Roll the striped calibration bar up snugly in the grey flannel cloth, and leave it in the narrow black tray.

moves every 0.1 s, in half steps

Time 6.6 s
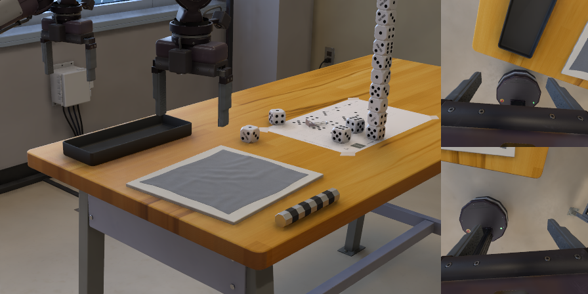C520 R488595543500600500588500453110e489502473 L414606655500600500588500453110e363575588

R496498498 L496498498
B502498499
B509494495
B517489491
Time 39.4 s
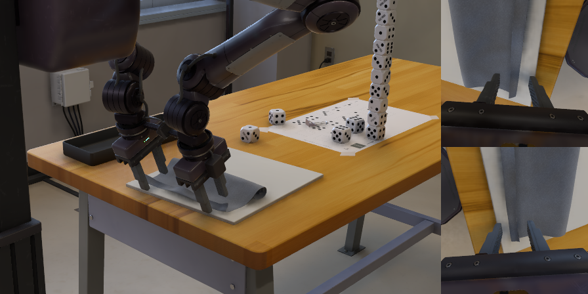C520 R498652588525593529560462570042e542544547 L465652617525593529440538430056e413547653

hold
hold
hold
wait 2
R498484498496500506500 L498484496496500504500
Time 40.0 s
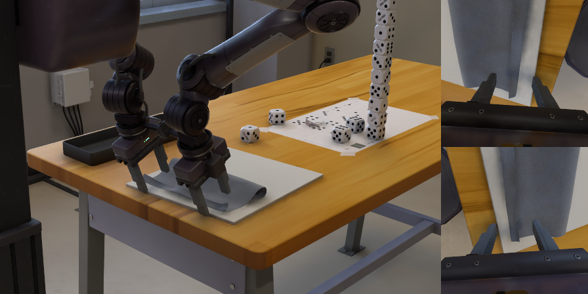C520 R498652588525593529560462570060e542544547 L465652617524593528440537430060e413547653

R496460496488500512500 L498460496488500512500
R506452510482500516500 L510452506482500516500
R520462532480500520500 L526462522478500516500
R534478552482500520500e506468502 L544476538478500514500
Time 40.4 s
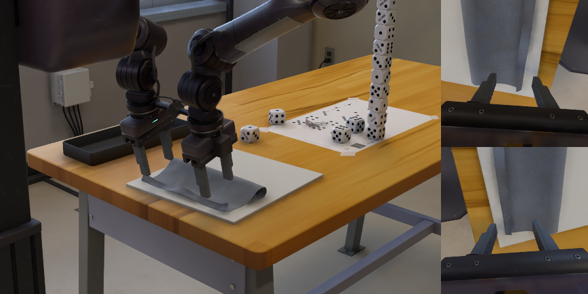C520 R500644591513598517564478574060e545537545 L468644619515598516436522426060e411542655

R540490564484500520500e498476514 L556490546478500514500
R540496568486498518500 L560498550478500512500
R542498566486498518500 L560498550480500510500
R530498546490500514500 L542498534486500508500
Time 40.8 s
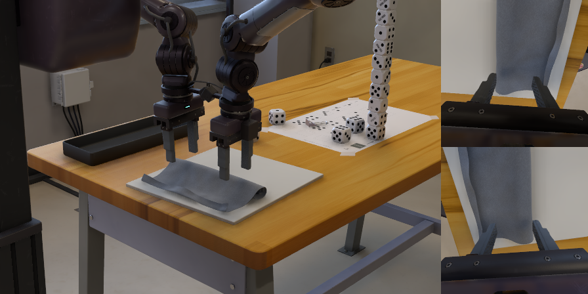C520 R509643607499600505565497576060e543534549 L481643630505600500435503424060e416540654

R510496518 L516498512
hold
L496496498500500498500
hold
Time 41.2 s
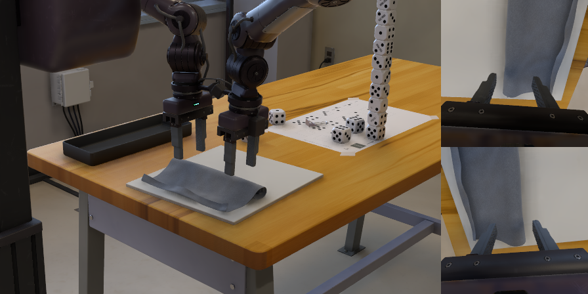C520 R510642609496600504565500576060e543534550 L483642632504600497435500424060e418540654

hold
hold
R500500500
R500500502 L498500498
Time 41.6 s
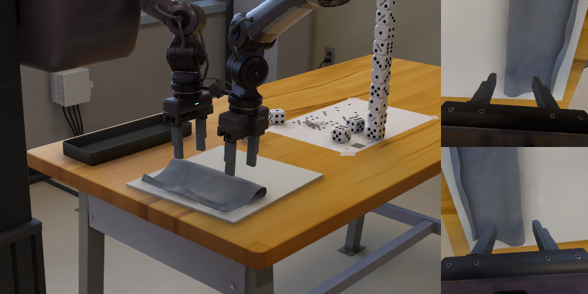C520 R511643609496600504565500576060e542534550 L484642632504600497435500424060e417540654

R500500502 L498500498
R500500500
hold
hold
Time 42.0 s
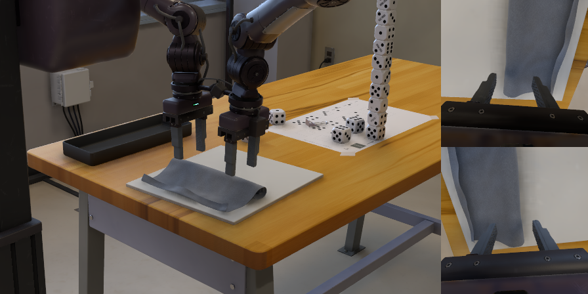C520 R511643610496600504565500576060e542534551 L483643632504600497435500424060e417540654

R498524498 L502524498
R498546496 L504550498
R498550496 L502552500
R500540500500500500500 L500540500
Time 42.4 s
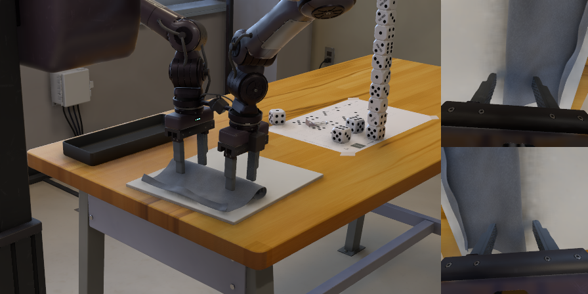C520 R511652609496600503565500576060e541539552 L484652632504600497435500424060e420544652

R498524498 L498524500e514508492
hold
R498498498
hold
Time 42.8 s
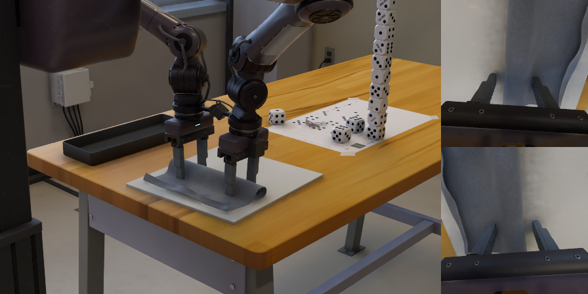C520 R511654609496600503565500576060e540541552 L484654632504600497435500424060e421545651

L498498498
hold
R498496500
hold
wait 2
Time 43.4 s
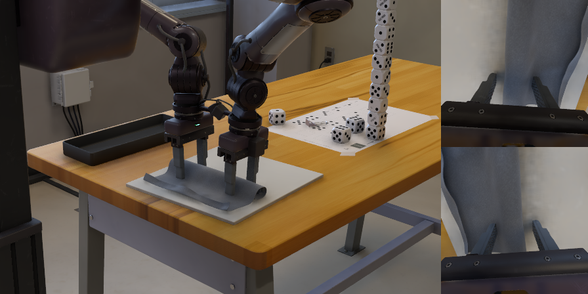C520 R511654610496600503565500576060e540541552 L484654632504600497435500424060e421545651

R498498498500500500460 L498498498500500502460
R498498498500500500460 L498498498500500502460
R498498498500500500460 L500498500500500500460
hold
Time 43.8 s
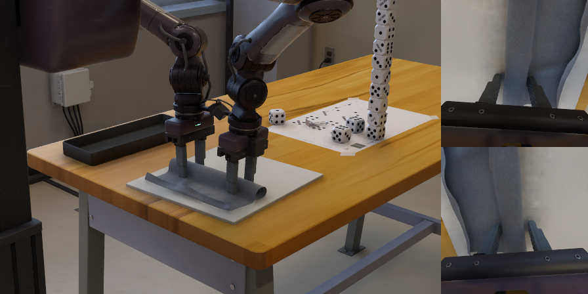C520 R511654610496600503565500576039e540541552 L484654632503600497435500424037e421545651

R498500498500500500472 L498500500500498500474
hold
L498498498
hold
hold
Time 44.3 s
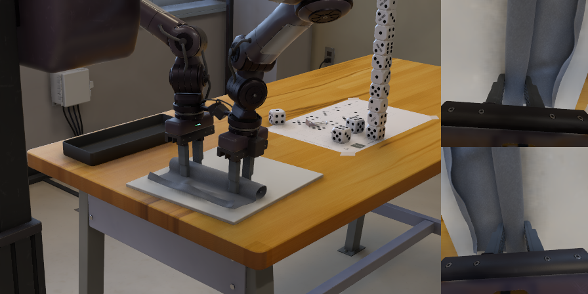C520 R511654609496600503565500576030e540541552 L484654632503600497436500423030e421545651

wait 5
L498498498
hold
hold
R506462506e504476504 L502460504
R512426512e512454498 L510424512
R520412522e510450500 L520412522
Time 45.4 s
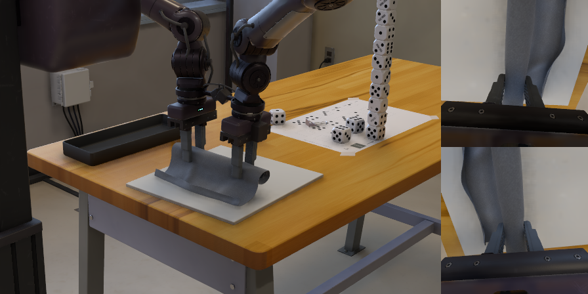C520 R512644612496600503565500576030e541536552 L486644634504600497436500423030e420541653

R528416530 L526416530
R534418538 L532418538
R534430540 L532430538
R520472522 L518472522
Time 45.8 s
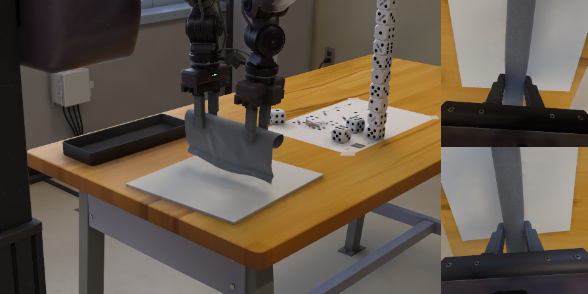C520 R520628620495600503565500576030e542527553 L493628643504600497436500423030e422532654

R502516502 L502518502
R492544488 L490544488
R484552482 L482552480
R476552474 L474554472
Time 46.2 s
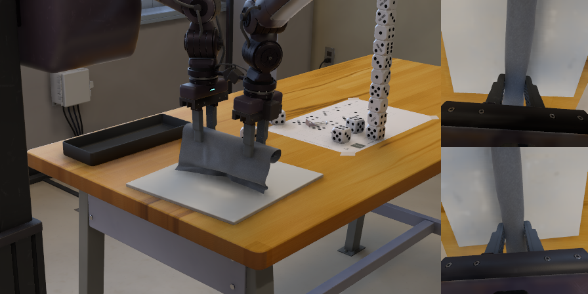C520 R517638617496600503565501576030e541531554 L491638640503600497436500423030e423536653

R472550468e496526500 L470552466
R468550462 L466550462
R464546458 L462546458
R464536458 L464536458e492518498
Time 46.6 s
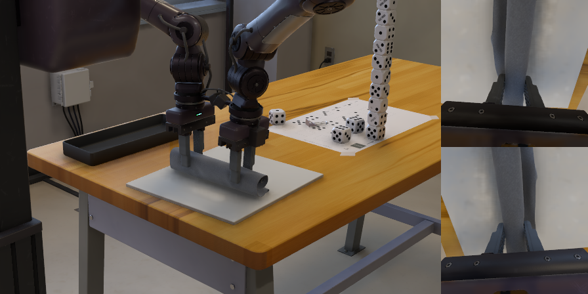C520 R510650609496600503565500576030e541537552 L484650631503600497436500423030e420543652

R466526460 L464526460500502500500
R468518462 L466518462
R472512466 L468512464
R482506480 L480504478
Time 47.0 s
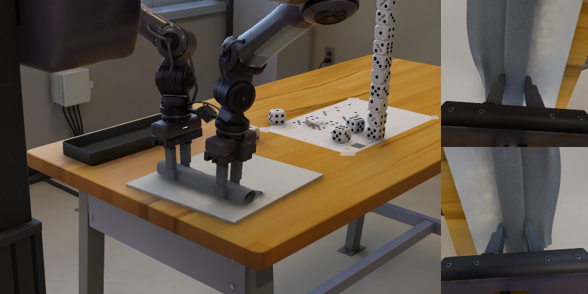C520 R504654601496600503565500576030e542541549 L477654624504600497436500424030e417546652

R494500492 L492500492
hold
hold
hold
R500498500500500500522 L498498498500500500522
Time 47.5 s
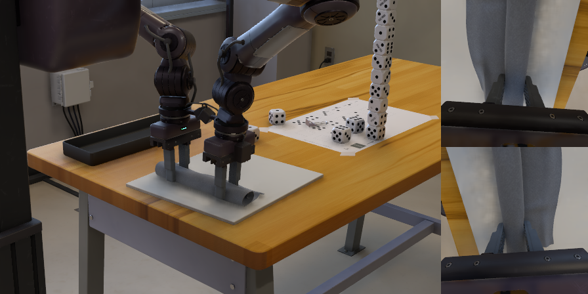C520 R503654601495600503565501576030e542541549 L477654624504600497435500424030e417546652

hold
hold
L498498498
hold
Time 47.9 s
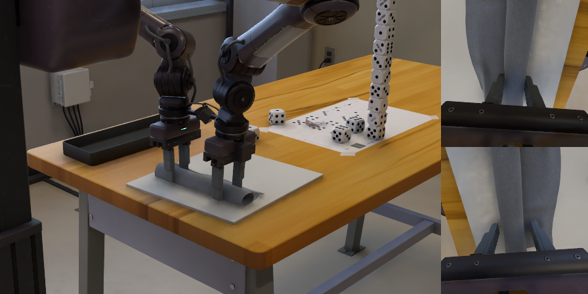C520 R504654601495600503565501576052e542541549 L477654624504600497436500424039e416546652

hold
hold
hold
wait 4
R502500502 L502498502
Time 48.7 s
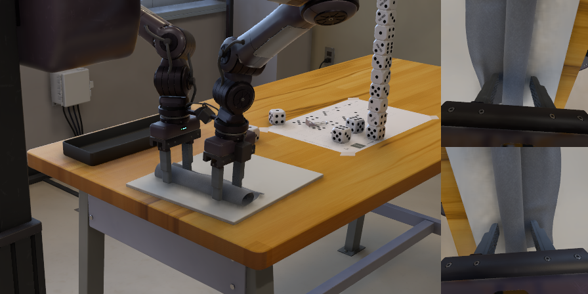C520 R504654601495600503565501576052e542541549 L477654624504600497435500424052e416546652

R508500510 L510498512
R512494516 L514496516
R514488514 L512490514
R512484512 L510484512
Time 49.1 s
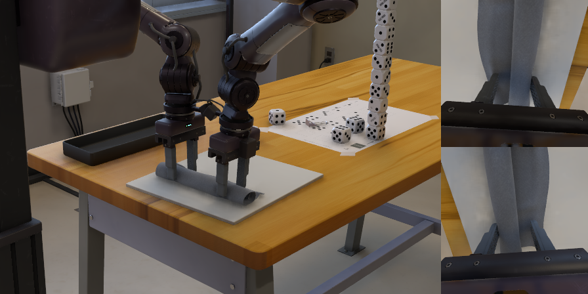C520 R506652605495600503565501576052e541541550 L480652627503600496435499424052e418546652

R512482512 L512480514
R512482514e498486510 L512482514
R514484516e496488512 L514484516
R516486518e496492510 L516486518
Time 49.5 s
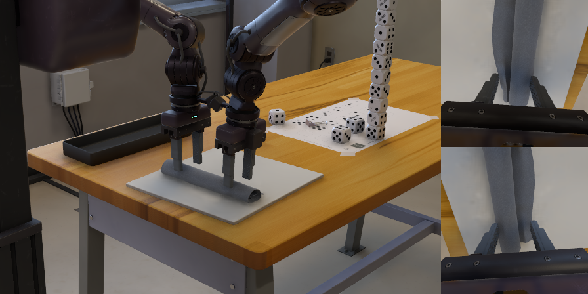C520 R510649608495600503565501576052e541538551 L483649631504600497435500424052e419543653

R516490520e494494512 L518490520
R518492522 L518492522
R520496522 L520496524
R522498524 L520500524
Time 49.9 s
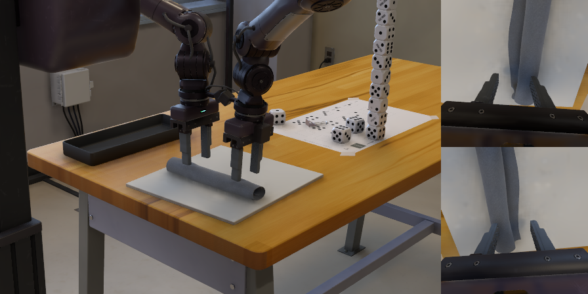C520 R514648613495600503565501576052e540537553 L488647636503600496435499424052e421542652

R520498524 L520500524
R520500524 L520502524
R520504522 L520506524
R520494512 L518496514
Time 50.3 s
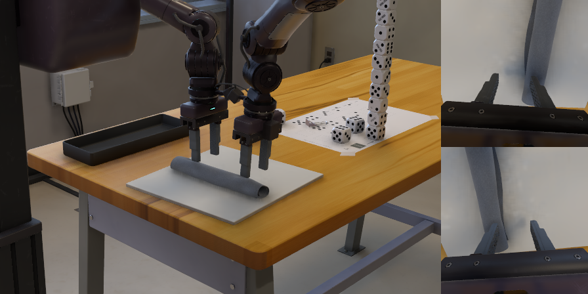C520 R519648619495600503565501576052e538537556 L492648642503600496435499424052e425542650

R524464494 L514470496e514482498
R530446470500500498500 L516460470504500500500e522480494
R534454442500500496500 L518474442506500502500e534494482
R540468422498500496500 L518492422504500504500e542506472
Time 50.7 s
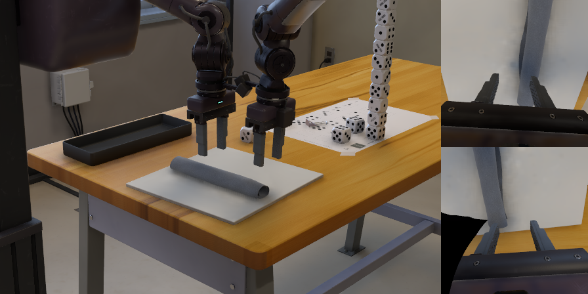C520 R526638610497600503565500576052e544531549 L496642633502600499435500424052e429539649

R542474416 L518498420504500504500
R544476418498500498500 L514500436504500504500
R542476418496500496500e522474436 L506500470
R530480434496500496500
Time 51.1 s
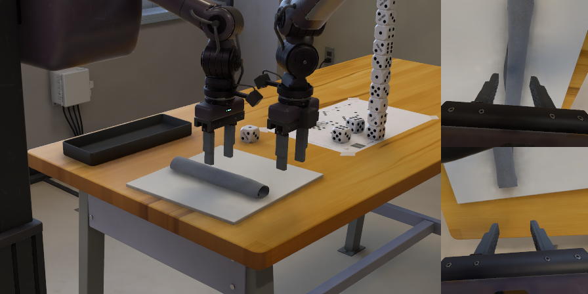C520 R536633592499600501565500576052e551525532 L500642622500600501435500424052e436541643

R512490468 L496500502
hold
hold
hold
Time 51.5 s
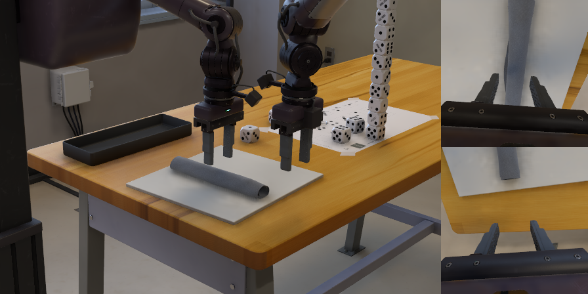C520 R537633590500600500565500576052e552524529 L499642623500600500435500424052e436541643

L494524496
L490548494498500500500
L490554496
L496544498
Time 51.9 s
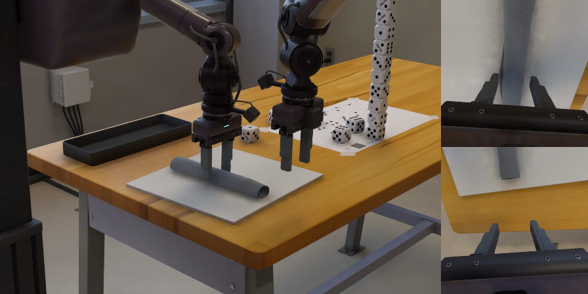C520 R537633590500600500565500576052e552524529 L498652622499600499435499424052e437545641

L498526500
hold
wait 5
L496498500
hold
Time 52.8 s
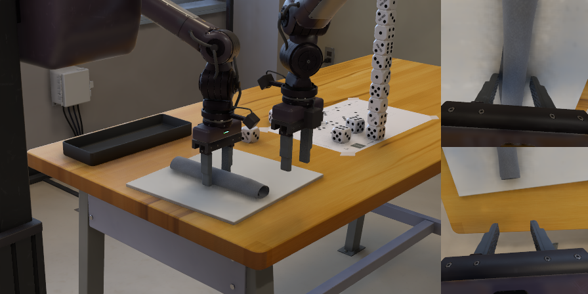C520 R537633590500600500565500576052e552524529 L498654622500600500435499424052e437547640

hold
L498498500500500500466
hold
hold
hold
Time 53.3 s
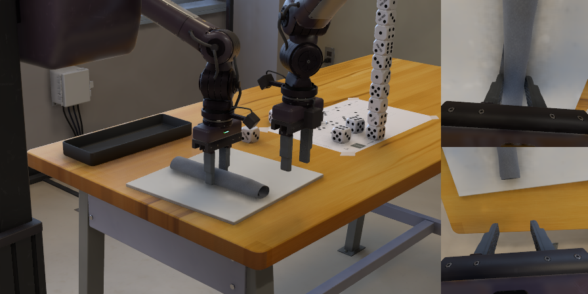C520 R537633590500600500565500576052e552524529 L498654622500600500435499424031e437547640

hold
hold
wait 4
L494498498
hold
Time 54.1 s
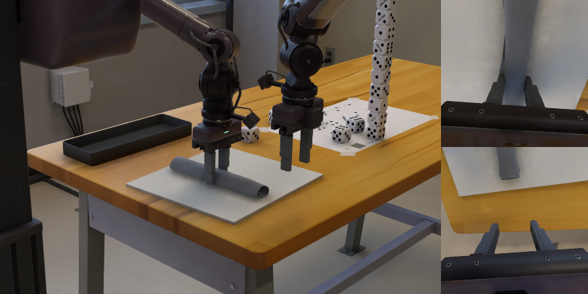C520 R537633590500600500565500576052e552524529 L498654622500600500435499424030e437547640

hold
hold
L496456498500492500500
L494414502500484500500
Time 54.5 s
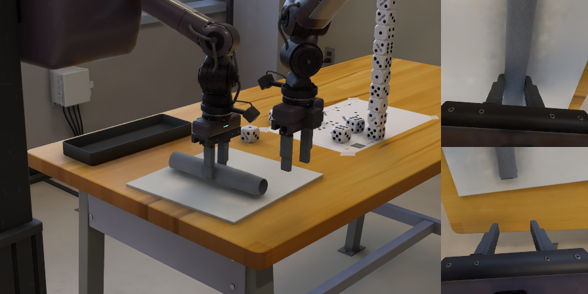C520 R537633590500600500565500576052e552524529 L498648622500600500439500421030e436546641

L488400514500476500500e480452532
L474408528500468500500
L454436552500458500500
L436468574500452500500
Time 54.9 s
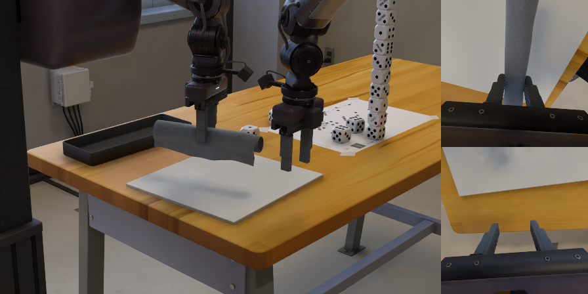C520 R537633590500600500565500576052e552524529 L491632630500600499463500407030e427537650

L426488584500452500500
L426496584500452500500
L426500582500452502500e430496522
L426500582502452502500e428490518
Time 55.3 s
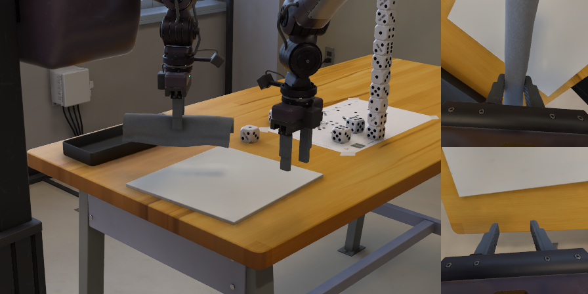C520 R537633590500600500565500576052e552524529 L474632650500600499499499400030e408537657

L428498582502452500500e430496512
L428498584500452500500e434496508
L426500584500452500500e440496504
L426500584500452500500e446494502
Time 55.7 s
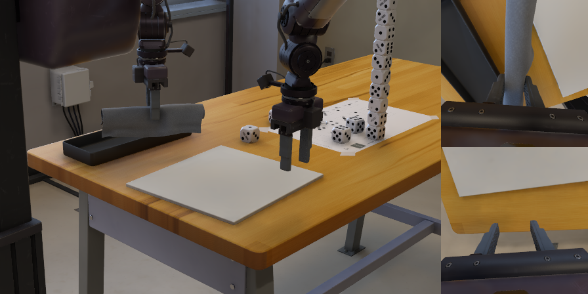C520 R537633590500600500565500576052e552524529 L458632669500600499536499407030e392535659

L428498582502450500500
L430496582502450500500
L428498582500452502500
L432498576500456502500
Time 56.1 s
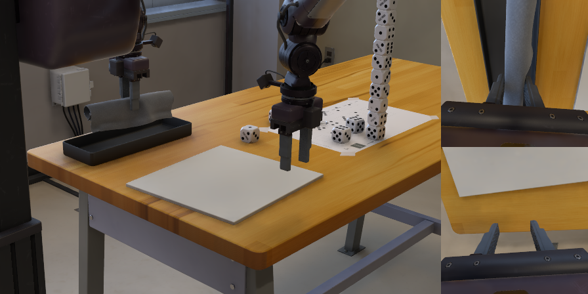C520 R537633590500600500565500576052e552524529 L442632687500600499568500427030e381535658

L458498544502474500500
hold
L500494498
L502494496500500500500
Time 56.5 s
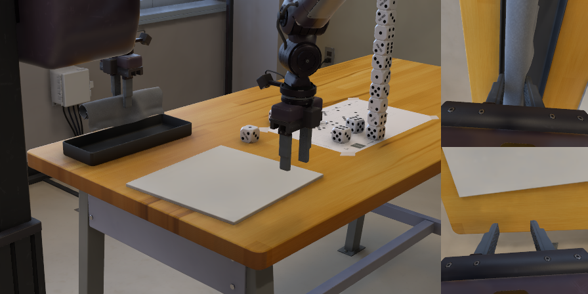C520 R537633590500600500565500576052e552524529 L438632691500600500573500432030e378535658

hold
hold
hold
hold
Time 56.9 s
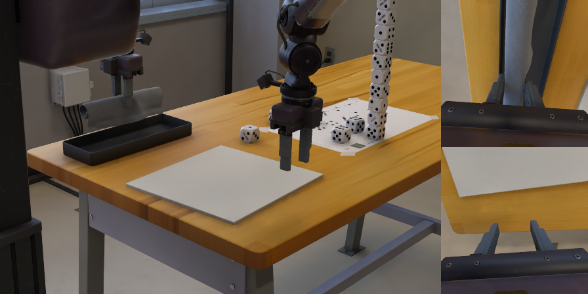C520 R537633591500600500565500576052e552524529 L438633691500600500574500432030e379535658

hold
hold
hold
hold
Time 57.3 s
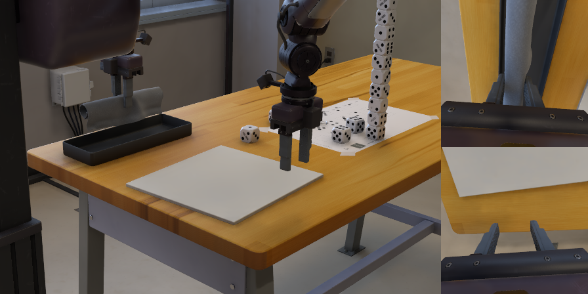C520 R537633590500600500565500576052e552524529 L438633691500600500574500432030e379535658

hold
hold
hold
hold
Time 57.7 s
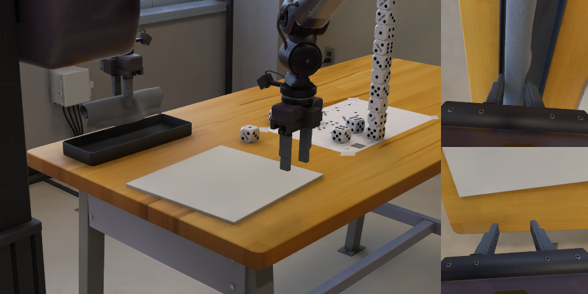C520 R537633590500600500565500576052e552524529 L438633691500600500574500432030e379535658

hold
hold
hold
hold
L500502496
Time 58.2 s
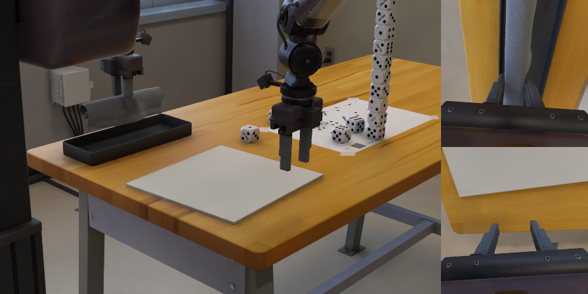C520 R537633590500600500565500576052e552524529 L438633691500600500574500432030e379535658

L500528496
L500554496
L502566494e530526498
L506562492e532526498
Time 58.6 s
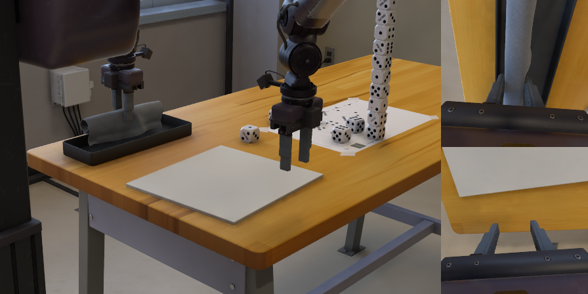C520 R537633590500600500565500576052e552524529 L439643691500600499574500432030e382539658

L510546488e528526496
L514530482e524520496
L516520482e524514498
L516516480
